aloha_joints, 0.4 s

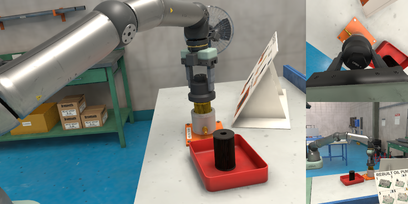R joints 45 64 28 39 -26 81 -168, 615 -426 1028, 0 0 -100, -65 -76 0, 70. Torso joints 590. Base. Camera -326 -389 1315, 94 13 -33, 9 -99 -13
[0.794, 1.124, 0.493, 0.673, -0.446, 1.410, -2.929, 0.64, 0.590, 0.000, 0.000, 0.000]

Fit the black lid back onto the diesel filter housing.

[0.800, 1.137, 0.494, 0.707, -0.454, 1.367, -2.959, 0.55, 0.590, 0.000, 0.000, 0.000]
